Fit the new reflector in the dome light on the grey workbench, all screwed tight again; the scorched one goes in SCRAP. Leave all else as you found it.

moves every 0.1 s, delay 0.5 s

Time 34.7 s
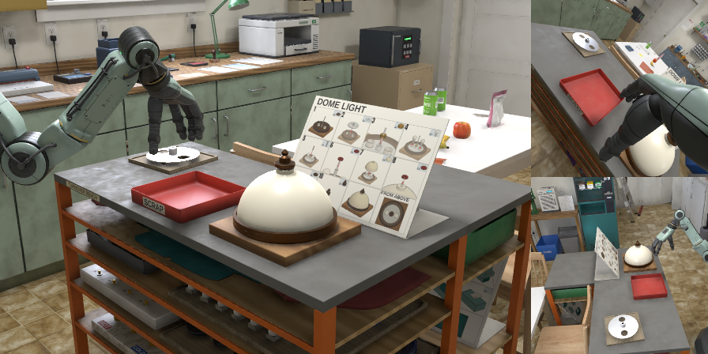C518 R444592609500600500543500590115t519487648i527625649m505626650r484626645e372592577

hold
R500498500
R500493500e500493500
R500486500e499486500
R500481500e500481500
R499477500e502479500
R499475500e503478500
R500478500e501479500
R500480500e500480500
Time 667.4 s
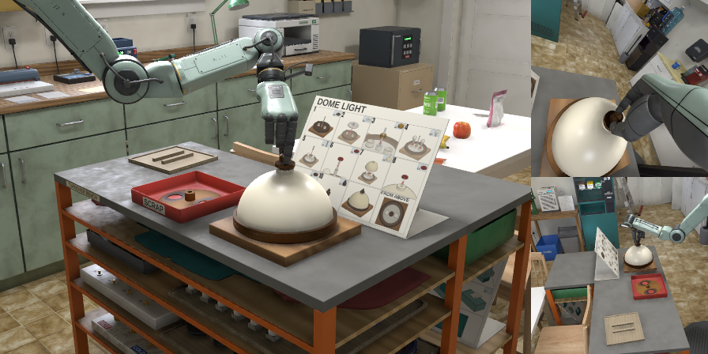C518 R511597599501600500511500401012t519534648i521576650m508554575r487552567e421554605

Ri499508499m500499505r500497508
Rt500497500i500505500m500499510r500497509
R500500500500498500500i500501500m499499509r500499507
R500500500500484501500m499500507r500499505
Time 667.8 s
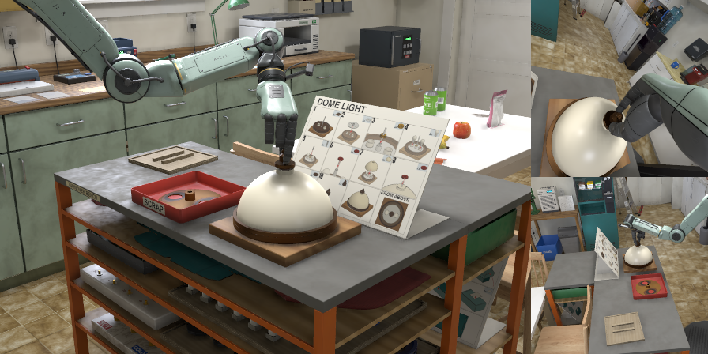C518 R511597599500600500511500401014t520533648i521578650m508554575r487552567e421554605

R500500499500468501500r500500503
R499499499500462500500t500498500i500501500m500501502
R499499500501461499500
R499500500501461499500
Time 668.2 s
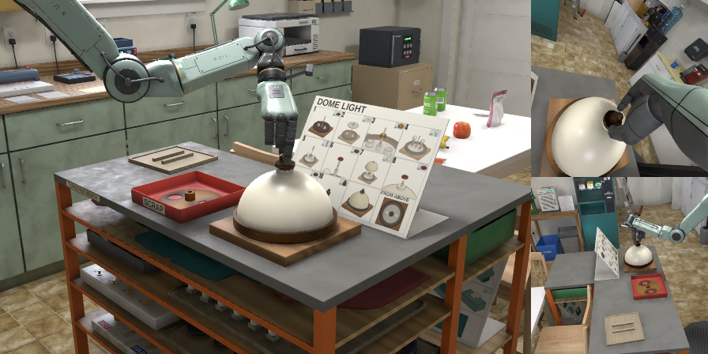C518 R511597599500600500516500401023t520527648i520586650m508552587r487549577e421554605

R500501500500462499500m500500501
R501500500500464499500
R500500500501465500500
R499500500501466500500
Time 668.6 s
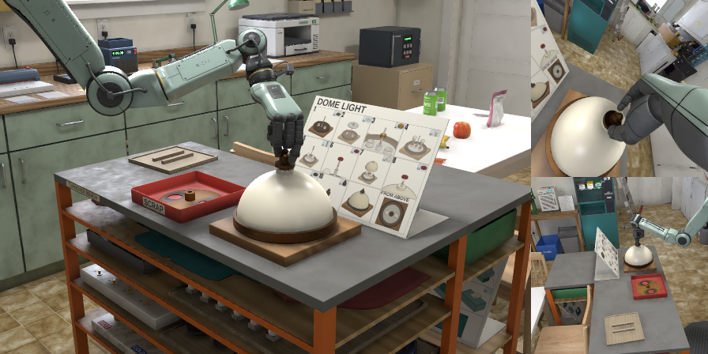C518 R511597599499600500562501421024t520526648i520587650m508553589r487549580e409563599

R500500500501466499500
R500500500501466499500
R500500500501467500500
R501500501501467500500
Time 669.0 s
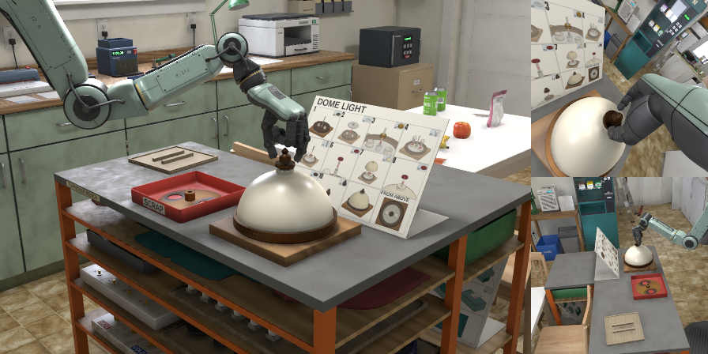C518 R511597599499600499596501473025t520525648i520587650m508552590r487549580e401567593

R500500501501466500500
R500500500501465500500
R500500500501465501500
R500500500501464501500
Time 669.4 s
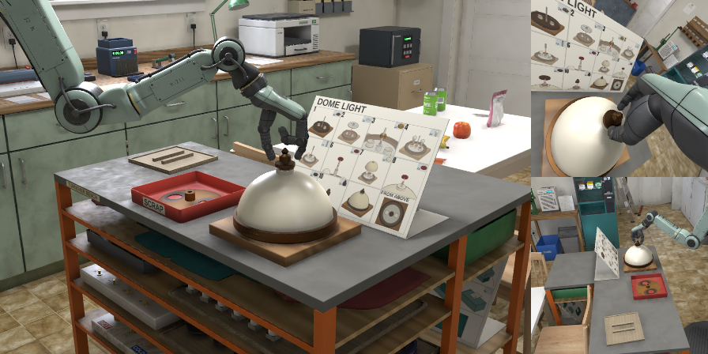C518 R511597599500600499598500518025t520525648i520587650m508552590r487549580e401567588

R500500500501462501500
R500499500501460501500
R500499500501460501500
R500499501501460501500t500504500i500496500m500500499r500500499
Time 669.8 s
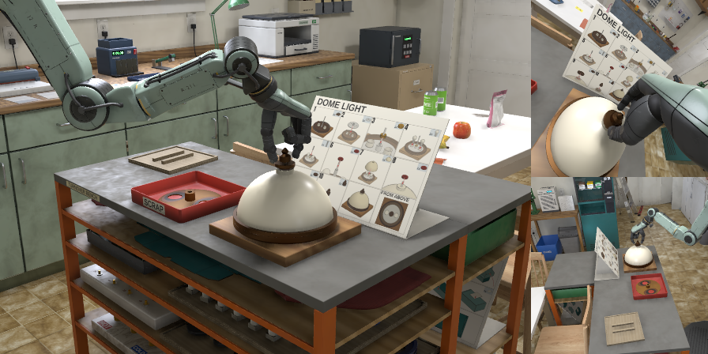C518 R511597599500600499571501571025t520525648i520587650m508552590r487549580e409563583

R500499501501461501500t500501500i500499500m500499500r500499500
R500498501500464501500t500504500i500496500m500500501r500500501
R499498500500466500500t499506500i500494500m500500501r500500501
R499499500500469500500t500509500i501491500
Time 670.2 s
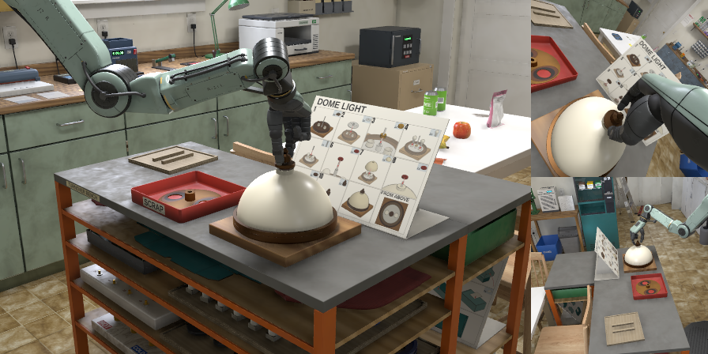C518 R511598599500600500518500598025t520525648i520587650m508552590r487549580e424554579

R499499501500481501500t500510500i501489500
R500499501500493501500t500501500i500498500m500500499r500500499
Rt500504499i500497499m500500497r500500498
R500499500500502500500t501508497i501493497m500499496r500500496
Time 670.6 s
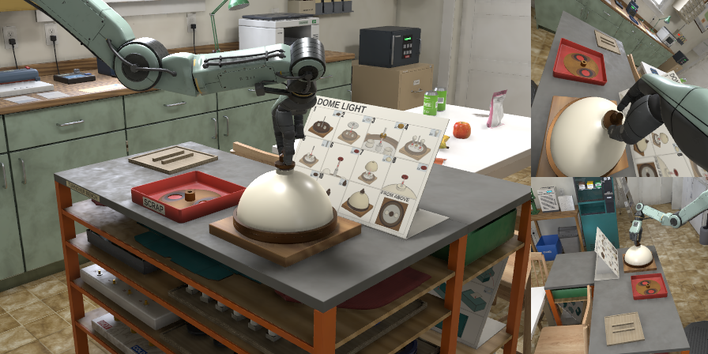C518 R511597599501600500463500593017t519531648i520582650m508552590r487548580e440539580

R500500501499514500500t501511497i501490497m500500496
R500500501499527500500t501512497i502489497m500500496r500500496
R500499500500532499500t501512497m500500496r500500497
R500500500500535499500m500500496r500500497
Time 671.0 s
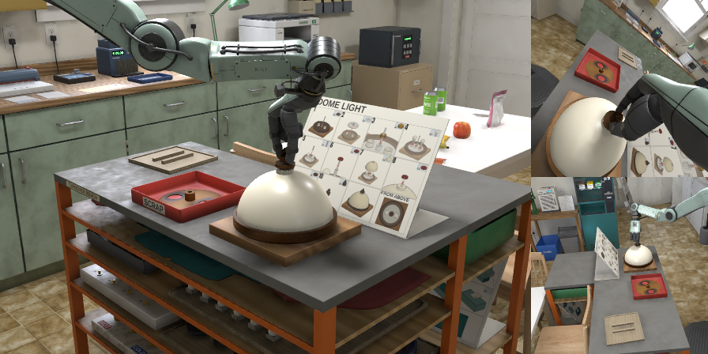C518 R511597599500600501452499588012t520534649i521577650m508552589r487548579e445533581

R500500499501538500500m500500496r500500497
R500500499501539500500m500500496r500501497
R500500499500539500500
R500500499500539499500m500500497r500501497
